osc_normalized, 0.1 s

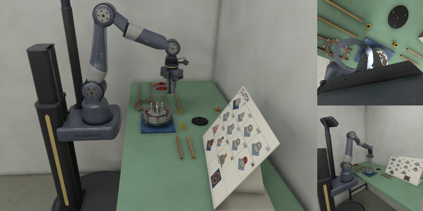R 451 -10 156, -1 0 -100, 71 -71 -1, 18. Base. Camera 324 -1190 653, 5 90 -44, 100 -5 0

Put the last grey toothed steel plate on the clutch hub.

[-0.046, -0.124, -0.001, -0.004, 0.010, 0.106, 0.88, 0.000, 0.000, 0.000]
